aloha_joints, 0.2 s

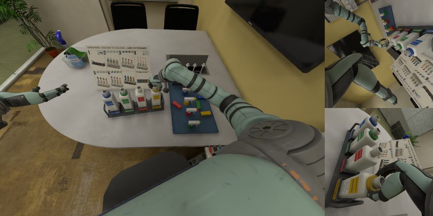R joints 37 43 -28 107 69 -86 26, 518 -188 179, 11 -13 -99, 76 65 0, 38, tips 13 14 104, 20 66 105, 6 64 105. L joints 29 72 -19 111 133 -42 -114, 516 224 341, 87 -35 -34, 37 93 0, 81, tips 13 10 103, 18 -89 104, 3 -90 105. Torso joints 285. Base. Head -24 53. Camera 103 -29 650, 49 -24 -84, -40 -92 3
[0.507, 1.248, -0.339, 1.932, 2.320, -0.726, -1.986, 1.00, 0.013, 0.010, 0.103, 0.018, -0.089, 0.104, 0.003, -0.090, 0.105, 0.639, 0.757, -0.484, 1.869, 1.213, -1.496, 0.460, 0.47, 0.013, 0.014, 0.104, 0.020, 0.066, 0.105, 0.006, 0.064, 0.105, 0.285, 0.000, 0.000, 0.000, -0.414, 0.918]

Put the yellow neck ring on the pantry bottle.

[0.507, 1.248, -0.340, 1.932, 2.320, -0.726, -1.986, 1.00, 0.013, 0.010, 0.103, 0.018, -0.089, 0.104, 0.003, -0.090, 0.105, 0.639, 0.757, -0.484, 1.868, 1.212, -1.496, 0.460, 0.54, 0.013, 0.010, 0.104, 0.020, 0.070, 0.105, 0.006, 0.069, 0.105, 0.285, 0.000, 0.000, 0.000, -0.414, 0.918]
